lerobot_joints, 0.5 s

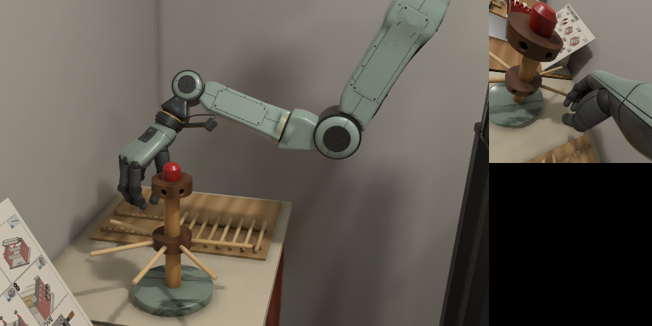R joints 2 18 90 30 -83 -49, 641 100 165, 1 3 -100, 63 78 3, 15, tips 20 39 148, 31 73 150, 8 73 150, -14 49 80. Torso joints 783. Camera 246 1213 712, 15 -92 -36, -98 -17 3
{"j1.pos": 1.6, "j2.pos": 17.9, "j3.pos": 90.0, "j4.pos": 30.2, "j5.pos": -83.5, "j6.pos": -49.2, "grip.pos": 13, "thumb_x.pos": 19.5, "thumb_y.pos": 39.3, "thumb_z.pos": 148.3, "index_x.pos": 30.9, "index_y.pos": 73.1, "index_z.pos": 149.8, "middle_x.pos": 8.1, "middle_y.pos": 72.9, "middle_z.pos": 149.7, "ring_x.pos": -13.5, "ring_y.pos": 48.6, "ring_z.pos": 80.0, "t1.pos": 782.7}

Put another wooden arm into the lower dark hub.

{"j1.pos": 6.6, "j2.pos": 13.4, "j3.pos": 92.6, "j4.pos": 21.7, "j5.pos": -76.8, "j6.pos": -35.8, "grip.pos": 12, "thumb_x.pos": 19.7, "thumb_y.pos": 39.2, "thumb_z.pos": 148.3, "index_x.pos": 30.9, "index_y.pos": 73.0, "index_z.pos": 149.8, "middle_x.pos": 8.1, "middle_y.pos": 72.9, "middle_z.pos": 149.7, "ring_x.pos": -13.5, "ring_y.pos": 48.6, "ring_z.pos": 80.1, "t1.pos": 782.7}
